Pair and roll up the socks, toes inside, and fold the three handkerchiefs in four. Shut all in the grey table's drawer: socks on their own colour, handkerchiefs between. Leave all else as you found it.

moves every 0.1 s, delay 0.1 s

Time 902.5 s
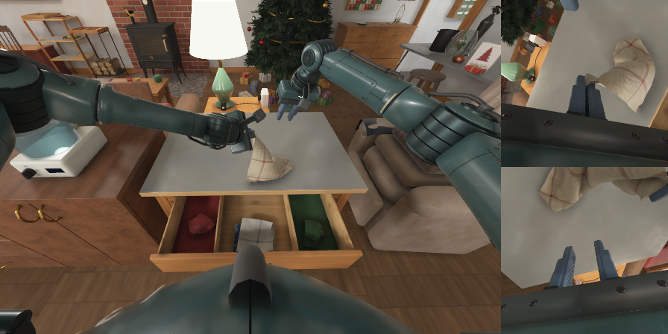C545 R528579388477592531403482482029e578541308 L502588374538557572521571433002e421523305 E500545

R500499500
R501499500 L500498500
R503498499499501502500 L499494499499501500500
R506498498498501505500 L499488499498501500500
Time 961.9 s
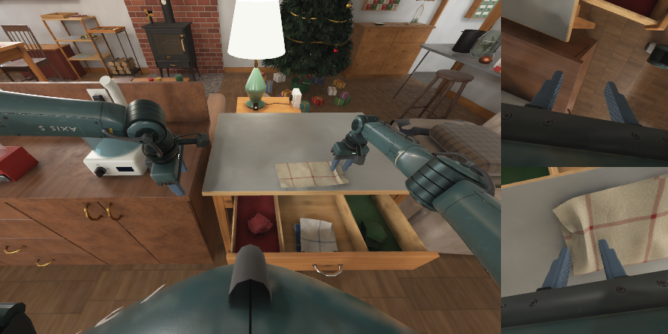C545 R588632380497599510400497494041e587563300 L453596330498598521510521403062e390520287 E500545

hold
R502501500501501502506
R504503500501502504500
R505504500501502504500
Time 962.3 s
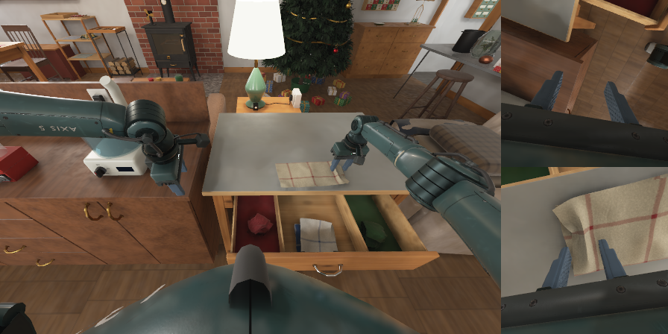C545 R589632380496599511400497494042e587563300 L453596330498598521510521403062e390520287 E500545

R503505501501502503500
R502506500
R500506500
R500506500
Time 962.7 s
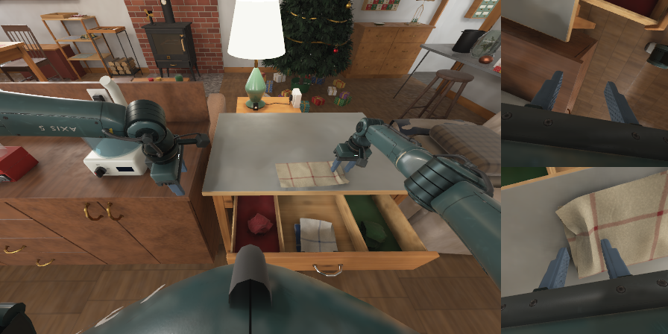C545 R590634380492599512400492497047e586563300 L453596330498598521510521403062e390520287 E500545

R500506500
hold
hold
hold
